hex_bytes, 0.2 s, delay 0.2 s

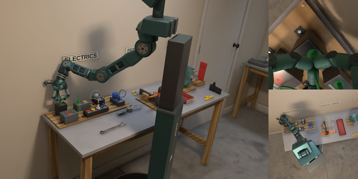R -425 863 1655, -1 100 1, 50 0 87, 5, tips 0 -10 134, 9 5 135, -10 6 136. Base. Camera 1773, 4 41 91, 100 -9 0

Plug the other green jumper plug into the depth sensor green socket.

7FE80A7AA800800800D1B8008008007F47F08087EF804806800800800
